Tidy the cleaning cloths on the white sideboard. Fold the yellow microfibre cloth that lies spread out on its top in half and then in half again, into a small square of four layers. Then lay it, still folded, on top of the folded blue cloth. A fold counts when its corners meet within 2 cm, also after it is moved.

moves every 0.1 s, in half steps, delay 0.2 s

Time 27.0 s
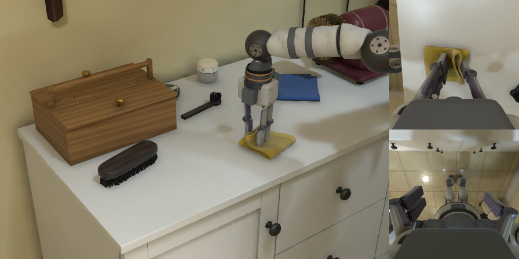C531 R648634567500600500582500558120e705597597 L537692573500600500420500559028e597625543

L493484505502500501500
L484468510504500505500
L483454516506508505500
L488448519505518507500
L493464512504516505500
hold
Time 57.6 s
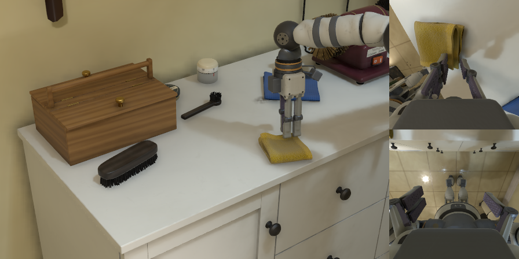C531 R648634567500600500582500558120e705597597 L558690578504599485472515595028e610621550

L501478498496586503500e535474503
L505480491495588502500e539466498
L507486488495588502500
L508494484495590502500
L510498481495590502500
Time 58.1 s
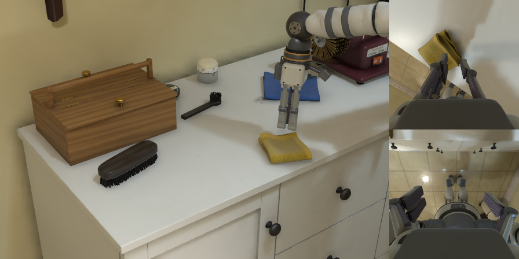C531 R648634567500600500582500558120e705597597 L558685578491598483539519590028e616615549

L510502481496586503500
L509506487496572503500
L506506492496554503500
L503504495497530501500
hold
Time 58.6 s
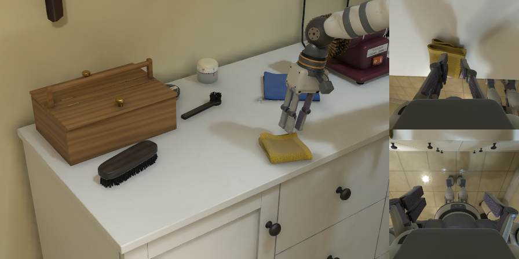C531 R648634567500600500582500558120e705597597 L560686574479597491589523540028e623604544

hold
hold
L500504500500504500530
L500508500501506498500
L501516498
L504522497
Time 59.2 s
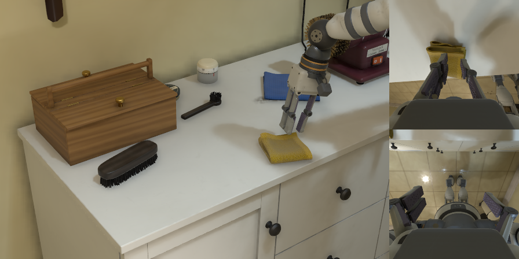C531 R648634567500600500582500558120e705597597 L561686573478597492592523531028e623602542

L503526499
L503526499
L501526498
L500524500
L500518500
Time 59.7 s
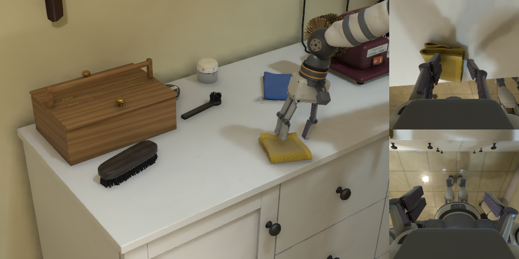C531 R648634567500600500582500558120e705597597 L561692573479597493593522530058e622603543

L500514500
L500508500
hold
hold
L498506499500502500460
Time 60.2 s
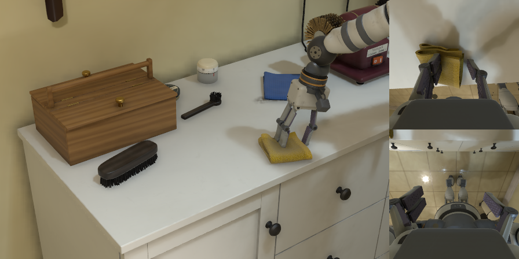C531 R648634567500600500582500558120e705597597 L561696573479597493593522530058e621605544

L498508499499502502460
L500508500499500502460
L498504499
L490484497498500499490
L488466496498502499490
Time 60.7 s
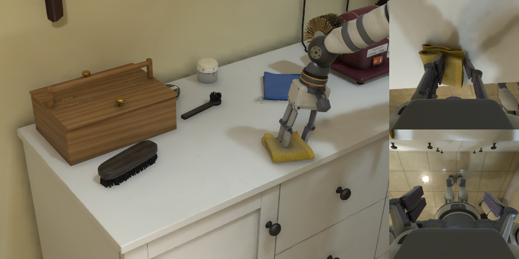C531 R648634567500600500582500558120e705597597 L561695573478597493593523530021e621605544

L490470497499502502490
L496486498500500500490
L498498499500500500465
hold
hold
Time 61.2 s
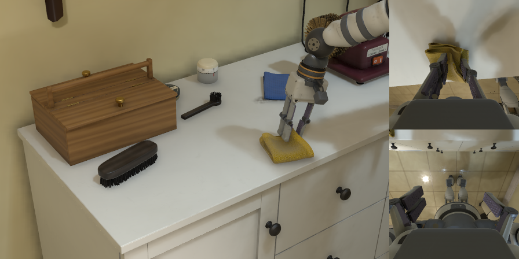C531 R648634567500600500582500558120e705597597 L559690572479597493593523529025e621603542

hold
hold
hold
hold
hold
